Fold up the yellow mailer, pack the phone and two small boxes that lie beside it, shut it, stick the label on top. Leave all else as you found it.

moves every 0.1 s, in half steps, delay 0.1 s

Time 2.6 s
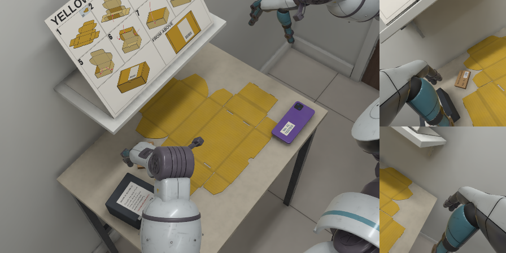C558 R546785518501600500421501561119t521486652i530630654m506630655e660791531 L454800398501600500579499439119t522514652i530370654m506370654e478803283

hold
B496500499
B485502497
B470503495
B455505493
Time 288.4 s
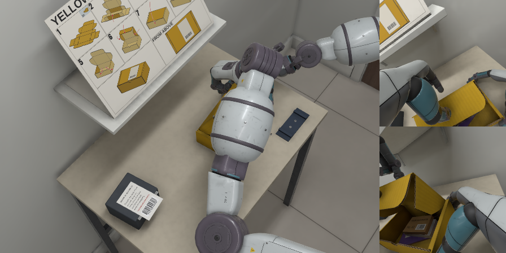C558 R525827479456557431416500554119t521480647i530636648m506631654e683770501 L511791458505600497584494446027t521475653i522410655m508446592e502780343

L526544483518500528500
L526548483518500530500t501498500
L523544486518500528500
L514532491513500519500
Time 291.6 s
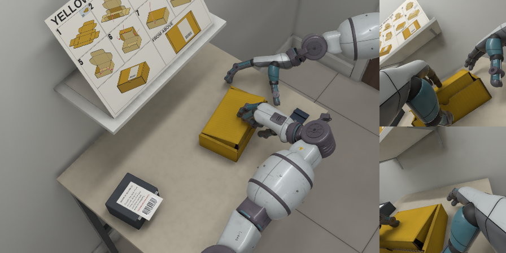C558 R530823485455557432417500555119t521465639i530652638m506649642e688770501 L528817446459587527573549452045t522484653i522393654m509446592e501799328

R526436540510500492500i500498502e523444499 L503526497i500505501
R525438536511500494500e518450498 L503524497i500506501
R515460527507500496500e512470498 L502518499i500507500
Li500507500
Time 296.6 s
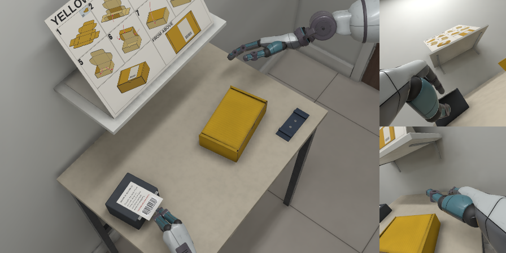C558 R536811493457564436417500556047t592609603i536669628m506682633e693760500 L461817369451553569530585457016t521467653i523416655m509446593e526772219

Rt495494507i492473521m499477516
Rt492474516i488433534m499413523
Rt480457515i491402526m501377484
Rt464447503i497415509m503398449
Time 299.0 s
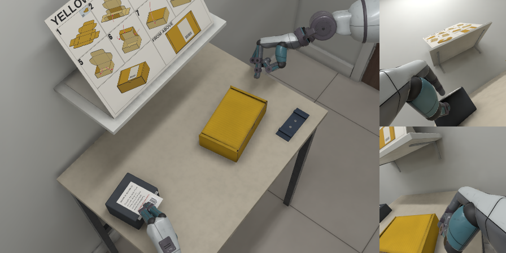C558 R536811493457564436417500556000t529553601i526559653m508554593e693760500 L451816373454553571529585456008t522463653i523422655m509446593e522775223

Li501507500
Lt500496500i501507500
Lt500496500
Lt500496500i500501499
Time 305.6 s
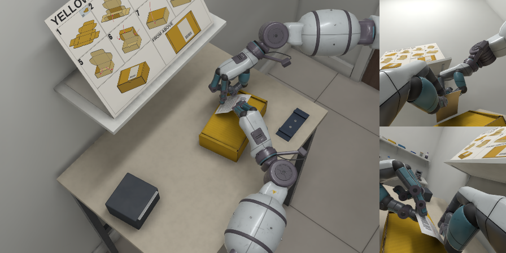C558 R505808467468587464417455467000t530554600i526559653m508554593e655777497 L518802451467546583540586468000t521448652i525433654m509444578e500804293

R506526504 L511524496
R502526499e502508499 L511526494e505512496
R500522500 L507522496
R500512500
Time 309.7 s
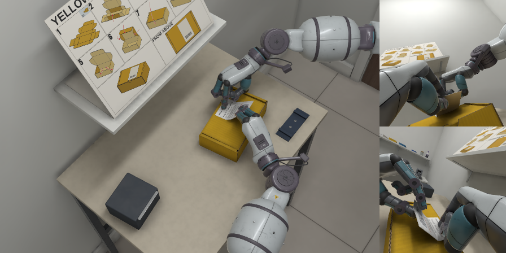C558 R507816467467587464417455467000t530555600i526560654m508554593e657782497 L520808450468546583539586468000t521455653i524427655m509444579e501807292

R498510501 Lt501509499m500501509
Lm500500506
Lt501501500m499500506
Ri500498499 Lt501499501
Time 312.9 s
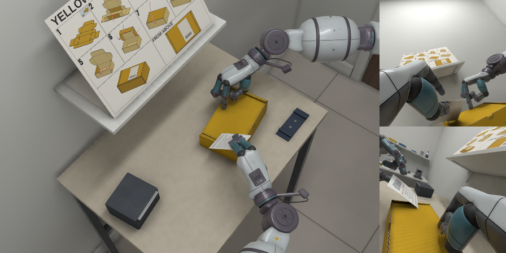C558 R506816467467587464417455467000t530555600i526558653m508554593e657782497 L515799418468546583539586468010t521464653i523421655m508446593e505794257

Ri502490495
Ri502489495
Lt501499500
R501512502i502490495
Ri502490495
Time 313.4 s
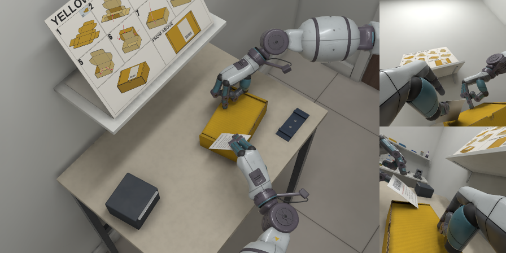C558 R506815467467587464417455467000t530555600i527554651m508554593e657782497 L515799418468546583539586468010t521463653i523421655m508446593e505794257

Ri502490495
R503512503 Li500501500
Li501504500
hold
Li500504500
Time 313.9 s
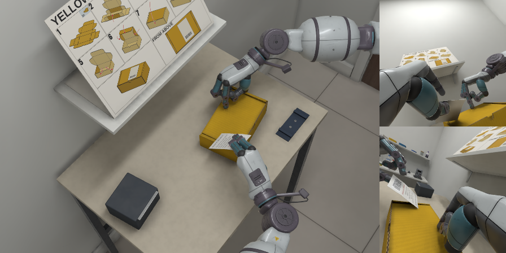C558 R506815467467587464417455467000t530555600i527552650m508554593e657782497 L516799418468546583539586468009t521463653i524423655m508446593e505794257

Li500504500
Li500504500
Li501504500
Li501504500
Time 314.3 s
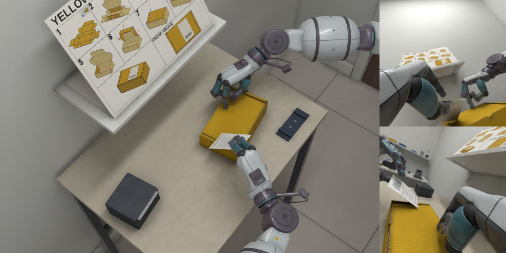C558 R506815467467587464417455467000t530555600i527552650m508554593e657782497 L516799418468546583539586468006t521463653i524427655m508446593e505794257

Li501504500
Li500504500
Li500504500
Lt500498500i500501500
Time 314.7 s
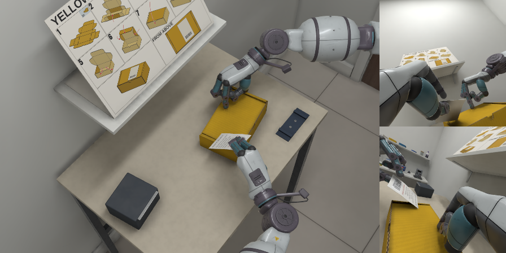C558 R506815467467587464417455467000t530555600i527552650m508554593e657782497 L516799418468546583539586468004t521463653i525432655m508446593e505794257

Lt500494499i500503499m500500499
Lt501491498i501506497m500501496
Lt500491498i501507497
Lt500493498i501506498m500500496
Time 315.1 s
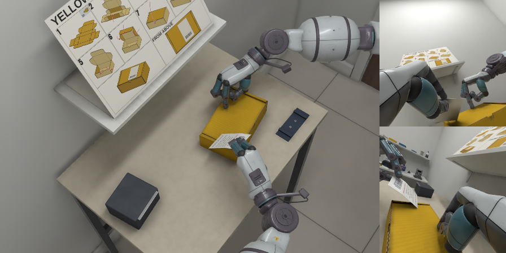C558 R506815467467587464417455467000t530555600i527552650m508554593e657782497 L516799418468546583539586468000t522457652i525437653m508446590e505794257

Lt500495499m500500496
Lm500500496
Li501505499m500500496
Lt501495499m501500496
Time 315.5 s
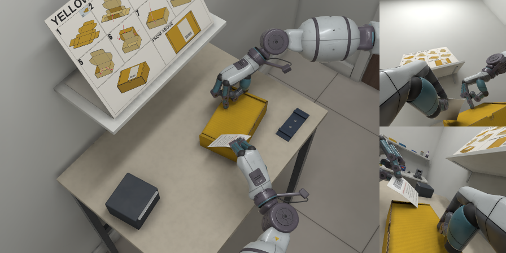C558 R506815467467587464417455467000t530555600i527552650m508554593e657782497 L516799418468546583539586468000t522455652i526438653m508446585e505794257

Lm501500496
Lt501493498i501505498m500500496
Lm500499497
Li501505498
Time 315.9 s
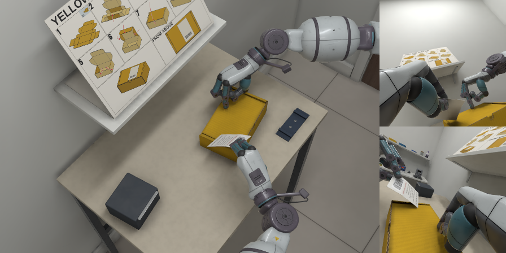C558 R506815467467587464417455467000t530555600i527552650m508554593e657782497 L516799418468546583539586468000t522455652i526439654m509446580e505794257

Lm500498499
hold
Li500506498m500499499
hold
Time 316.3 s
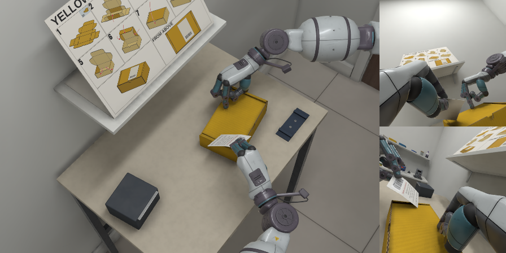C558 R506815467467587464417455467000t530555600i527552650m508554593e657782497 L516799418468546583539586468000t522455652i526439654m509444579e505794257

hold
R501500502 L498480501
R501490502 L501460508
R501480502 L509464539e482496546
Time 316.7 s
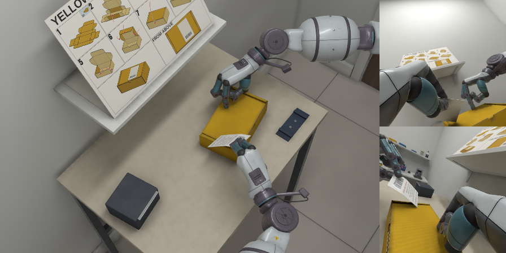C558 R506815467468587464417455467000t530554600i528549649m508554593e657782497 L515797419468546583539586468000t522455652i526439654m509444578e505794257

R499472498i499506503 L520486573e474518588
R491468486i498510505 L528504596e473532616
R482468472499498498500i498510505 L528508603e479536623
R476466459i499506502 L530508604e486534625
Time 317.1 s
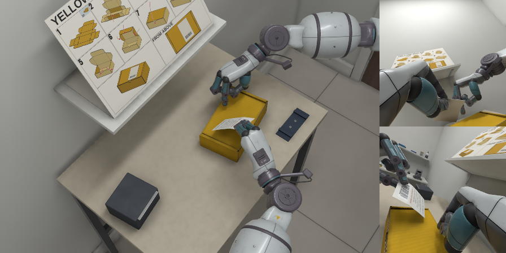C558 R506810466468587464417455467000t529554600i526556652m508554593e656779497 L519794433468546583539586468000t522455652i526439654m509444578e501796272

R474464458501498497500 L529506596e494532616
R484478470 L521504563e498518577
Ri500501500 L508502525
R500500500
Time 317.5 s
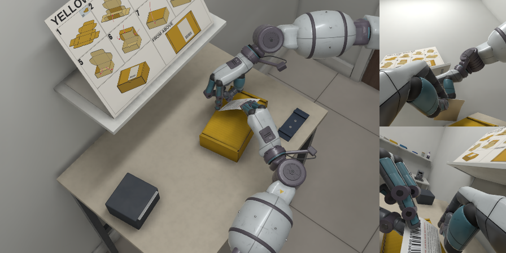C558 R501804459470588464416457466000t529554600i526559653m508554593e650774496 L524796449468546583540586468000t522455652i526439654m509444578e499802293

hold
hold
hold
hold
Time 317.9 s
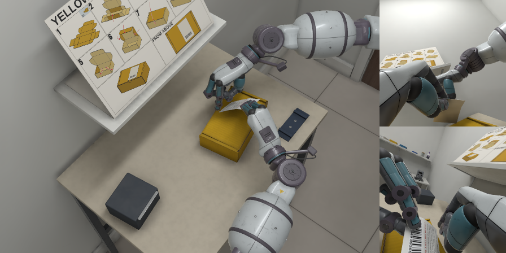C558 R501804459470588464417457466000t529554600i526559653m508554593e650774496 L524796449468546583539586468000t522455652i526439654m509444578e499801294

L500500500
hold
hold
R503500509 L494500502509494489500
R506500519 L489500504517488475500
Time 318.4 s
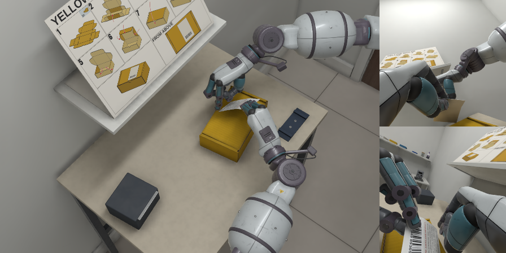C558 R501804459469588464417457466000t529554600i526559653m508554593e651774496 L524795449468546583540586468000t522455652i526439654m509444578e499801294

R509502522 L485500505521484468500e516546529
R511504520501500502500 L485500505522482470500e514540531
R512506517 L485500505522484470500e517540532
R513510515 L485504507520484472500e516540530
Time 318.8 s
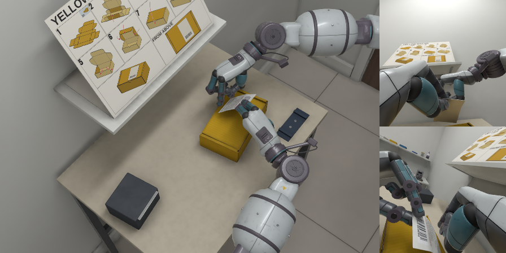C558 R503804463469588464417456466000t529554600i526559653m508554593e652776497 L521795450468540586560579485000t522455652i526439654m509444578e502809298

R513512513 L485516507513490481500
R512514511 L488528508
R514514510 L496532501
R515516506 L507530496
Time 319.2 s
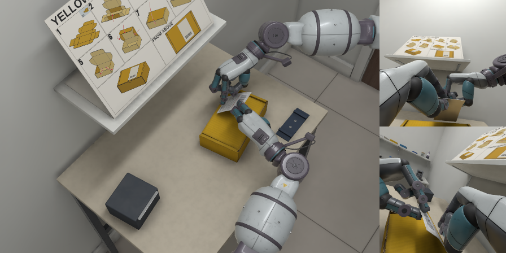C558 R506807466469588464417456466000t529554600i526559653m508554593e655777497 L518798452468538587569573494000t522455652i526439654m509444578e504815301

R514516504e516502503 L516530492
R515518499 L518530492e508514497
R514518498 L516532492e507514496
R511518496 L513530494e507514496
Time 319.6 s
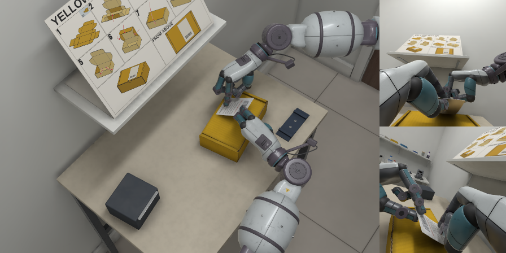C558 R509810466469588464417456466000t529554600i526559653m508554593e658778498 L521804450467538587568573494000t522455652i526439654m509444578e506819300

R508512497 L507522496
hold
hold
hold
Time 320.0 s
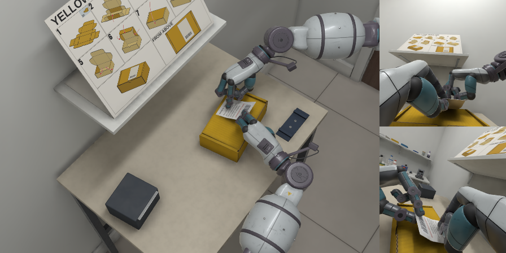C558 R510812466469588464417456466000t529554600i526559653m508554593e660779498 L522808449467538587568573494000t522455652i526439654m509444578e507821299

hold
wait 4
R503504501
R503506501 L498502501t502494499
R505510503 L497502503
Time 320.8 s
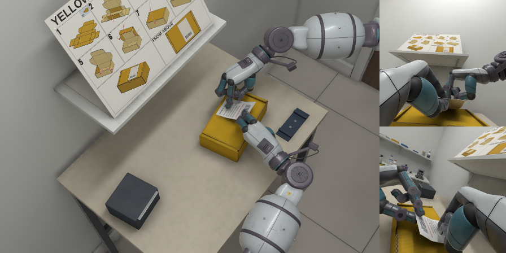C558 R510812466469588464417456466000t529554600i526559653m508554593e660779498 L522808449467538587568573494000t522455652i526439654m509444578e507821299

R505508503 L497502503
R505510503 L496502501
R503508503 L496502501
hold
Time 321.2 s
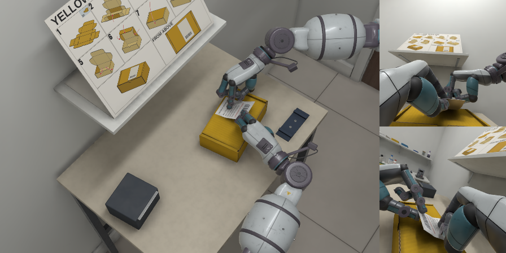C558 R511814466469588464417456466000t529554600i526559653m508554593e661781498 L521808450467538587568573494000t522455653i526439654m509444578e507821299

hold
hold
hold
hold
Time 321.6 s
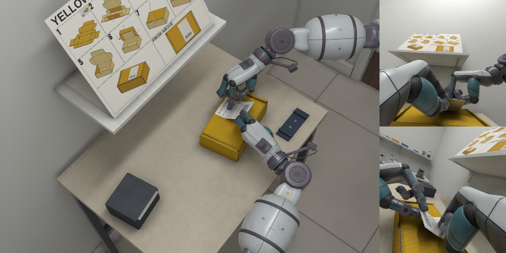C558 R511815466469588464417456466000t529554600i526559653m508554593e661781498 L521808450467538587568573494000t522455653i526439654m509444578e507821299

R501498497
hold
hold
hold
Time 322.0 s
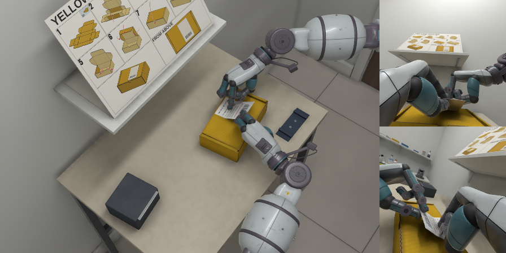C558 R511815466469588464417456466000t529554600i526559653m508554593e661781498 L521808450467538587568573494000t522455653i526439654m509444578e507821299

hold
R500506500
R500512500
R500516500
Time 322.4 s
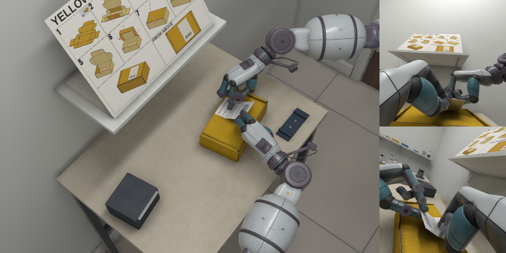C558 R512815466469588464417456466000t529554600i526559653m508554593e661781498 L521808450467538587568573494000t522455653i526439654m509444578e507821299

R500516500
R500518500i499502501
hold
hold
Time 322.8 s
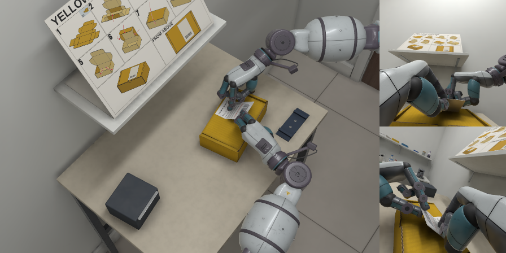C558 R512816466468588464417456466000t529554600i526560654m508554593e661782498 L521808450467538587568573494000t522455653i526439654m509444578e507821299

R498518501499500498500i500501500
hold
hold
hold
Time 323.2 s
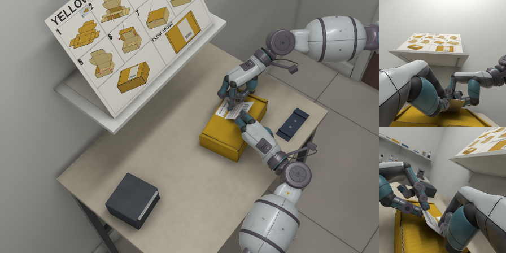C558 R512816466468587463417455466000t529554600i526560654m508554593e661783498 L521808450467538587568573494000t522455653i526439654m509444578e507821299

R497518499i499502501
hold
hold
R498520501i500501500
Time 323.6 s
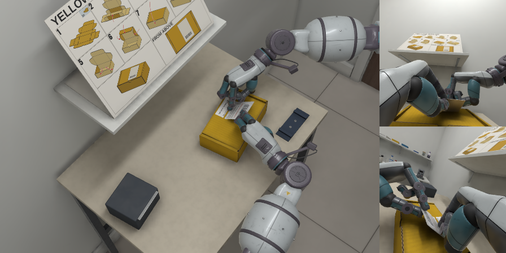C558 R512816466468587463417455466000t529554600i526560654m508554593e661783498 L521808450467538587568573494000t522455653i526439654m509444578e507821299

hold
hold
Ri499502501 L498502501
hold
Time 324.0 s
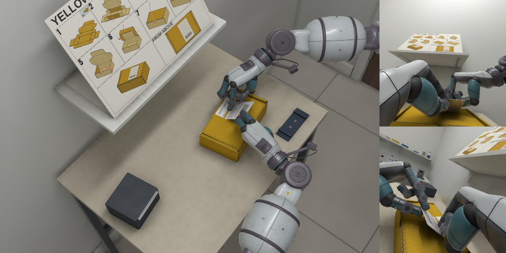C558 R512816466468587463417455466000t529554600i526560654m508554593e661783498 L521808450467538587568573494000t522455653i526439654m509444578e507821299

hold
Ri500501500
L498502501
hold
hold
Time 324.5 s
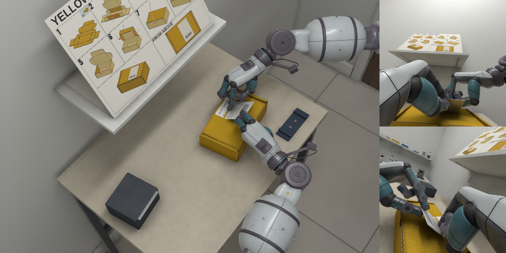C558 R512816466468587463417455466000t529554600i526560654m508554593e661783498 L521808450467537587568573494000t522455653i526439654m509444578e507821299

Ri499502500
Lt502495499i501505499
L498500501t500499500i500501500
L500498500t500501500i500499500
Lt500501500i500498500
Ri499503500 Lt500501500
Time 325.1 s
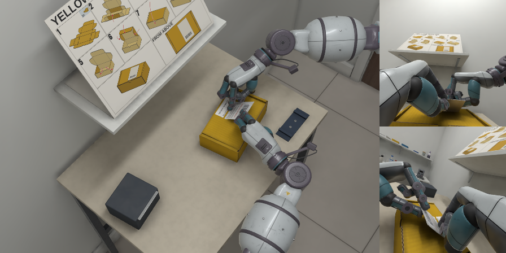C558 R512816466468587463417455466000t529554600i526560654m508554593e661783498 L521808450467538587568573494000t522456653i525438654m509444578e507821299

Li500498500
Lt501503500i499497500
Lt501508499i498489500m500501505
Lt501511500i498486501m500501507
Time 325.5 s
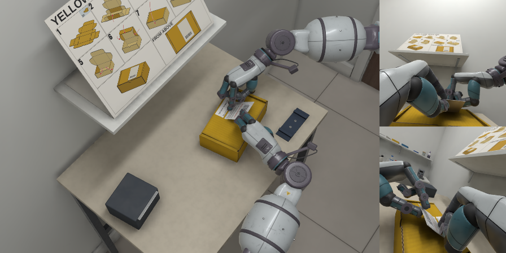C558 R512816466468587463417455466000t529554600i526560654m508554593e661783498 L521808450467538587568573494000t521458653i525436654m509444578e507821299

Lt501510500i498488501m500501510
Ri499504501 Lt502507500i499493501
Lm499499504
Lm500500503
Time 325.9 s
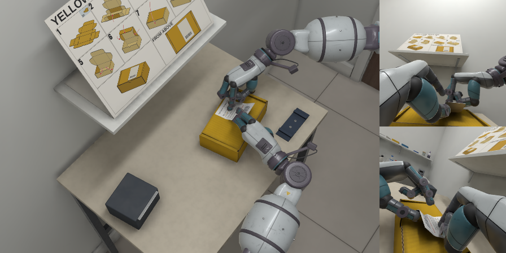C558 R512816466468587463417455466000t529554600i526560654m508554593e661783498 L521808450467537587568573494015t521469653i523422655m509446588e507821299

Ri499504501 Lt501500500i500499500m500500503
Ri499505501 L500500500
L502500499t501498500m500500502
L504500499
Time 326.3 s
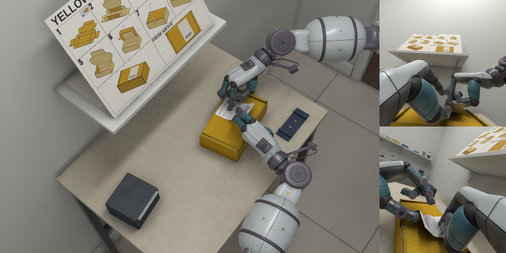C558 R512816466468587463417455466000t529554600i526561654m508554593e661783498 L521808450467537587568573494017t522470653i523421655m509445592e507821299

Ri499506501 L505502496t500497500
L505502496t499497500
L503502497t499496500
Ri498506501 L504502499t499496500
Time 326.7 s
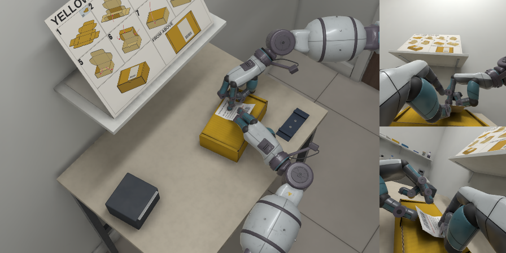C558 R512816466468587463417455466000t529554600i526561654m508554593e661783498 L522808449467537587568573494015t522468653i523421655m509445593e507821299

R496520499 L505504496
Ri498507501 L505504496
L505502496
L504502499
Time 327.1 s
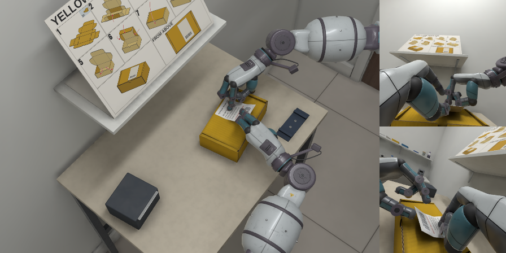C558 R512816466468587463417455466000t529554600i526561654m508554593e661783498 L524808448467537587568573494011t521464653i523421655m509445593e508822299

hold
Ri498508501
hold
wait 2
Ri498508502
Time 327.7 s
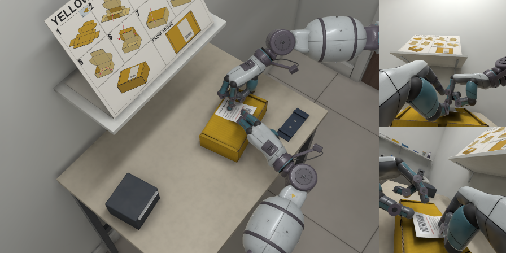C558 R512816466468587463417455466000t529554600i526561654m508554593e661783498 L525808448467538587568573494011t521464653i523421655m509445593e508822299

L497504503
hold
Ri498507501
L496504501
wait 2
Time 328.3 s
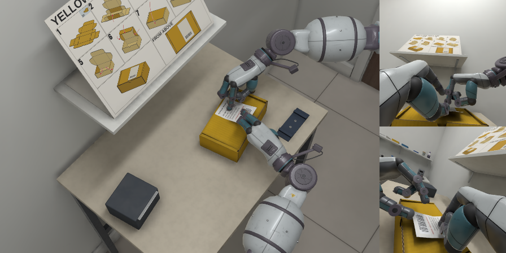C558 R512816466468587463417455466000t530554600i525562654m508554593e661783498 L525808448467538587568573494011t521464653i523421655m509445593e508822299

L511496494t500502501i500497500e499496503
L524490484t500506501i499494500e498496501
L524482465t500509500i499491500e499494484
L511480450t500511500i498489500e496488461
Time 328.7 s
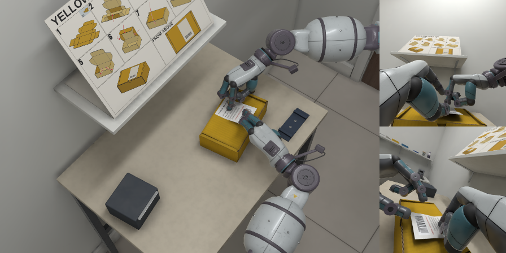C558 R512816466468587463417455466000t530554600i525562654m508554593e661783498 L527807446467537587568573494014t521466654i523418655m509445593e508822299

Ri498507501 L489474436e493474439
L470472430t500505500e489462422
L452470425e490450404
L441470425500500500500e493442395
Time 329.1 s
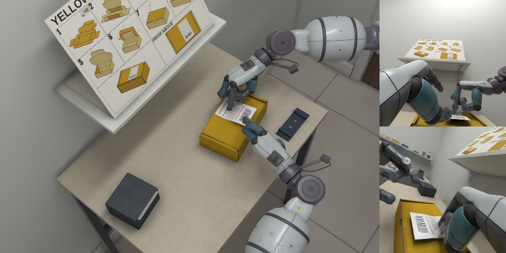C558 R512816466468587463417455466000t530554600i525562654m508554593e661783498 L527801434467538587568573494030t521476654i522408655m509445593e506818288

L435470425e498436391
Ri498508501 L435470425e505434389
L436468422e512430389
L440472427e516432396
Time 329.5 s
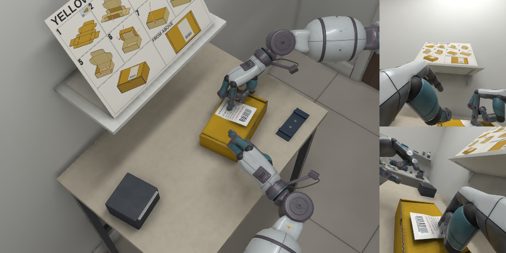C558 R512816466468587463417455466000t530554600i525562654m508554593e661783498 L515795419467537587568573494030t521477653i521407655m509445593e506805266

L459482452
hold
hold
hold
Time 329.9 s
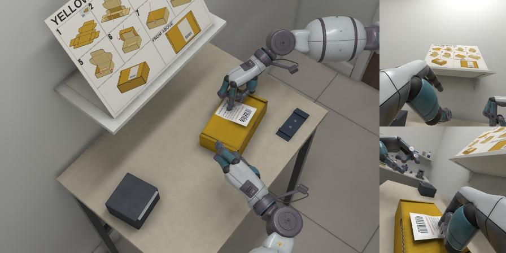C558 R512816466468587464417455466000t530554600i525562654m508554593e661783498 L507790408467537587568573494030t521477653i521407655m509445593e508796252

hold
R499520496
R504516494
R511514490
